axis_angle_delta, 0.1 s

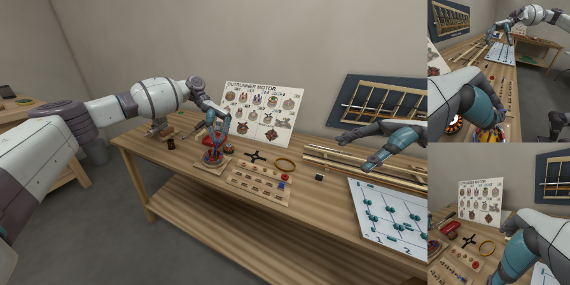R 773 -146 177, -18 65 -74, 97 25 -1, 119, tips 21 -14 152, 30 130 154, 6 130 155. L 713 275 129, -61 -26 -74, -39 92 0, 0, tips 21 -47 153, 25 -67 155, 9 -56 79. Base. Head 29 32. Camera 252 43 442, 74 40 -54, 48 -88 0

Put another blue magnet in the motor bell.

right position: 0.0 0.0 0.0; rotation: 0.82 0.45 0.36 0.1; thumb: 0.0 0.0 0.0; index: 0.0 0.0 0.0; middle: 0.0 0.0 0.0
left position: 1.0 4.0 -0.6; rotation: 0.12 0.00 -0.99 9.6; thumb: 0.2 -1.2 -0.4; index: 0.2 1.3 -0.5; middle: 0.0 0.0 0.0
base: 0.0 0.0 0.0
head: -0.1 0.0
